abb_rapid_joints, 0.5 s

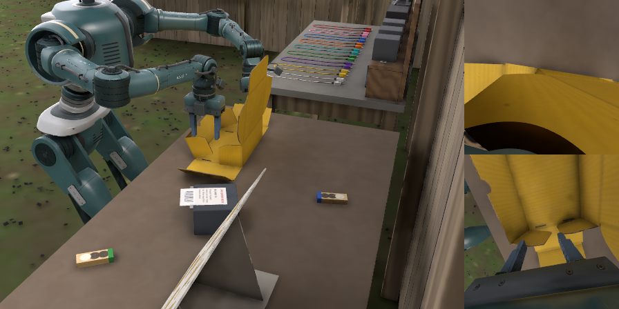R joints 88 33 -92 101 87 -87 -21, 453 -109 96, 1 0 -100, 100 -1 1, 63. L joints 84 36 -90 88 86 -70 51, 543 122 86, 17 -23 -96, -5 -97 22, 0. Torso joints 355. Base. Camera 950 -1371 747, -27 84 -47, 95 32 1
T_ROB_R: MoveAbsJ [87.8,32.5,-92.0,100.6,86.9,-87.1,-21.4], vmax, fine, tool0;
T_ROB_R: g_MoveTo 62.7;
T_ROB_L: MoveAbsJ [84.2,35.7,-89.7,88.0,85.8,-70.4,50.8], vmax, fine, tool0;
T_ROB_L: g_MoveTo 0.0;
Set_torso [354.6];
Set_base [0.0,0.0,0.0];

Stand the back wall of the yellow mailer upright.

T_ROB_R: MoveAbsJ [86.1,28.8,-92.0,89.7,86.1,-85.9,-28.4], vmax, fine, tool0;
T_ROB_R: g_MoveTo 62.4;
T_ROB_L: MoveAbsJ [83.3,35.2,-90.2,86.8,85.7,-70.1,50.1], vmax, fine, tool0;
Set_torso [353.5];
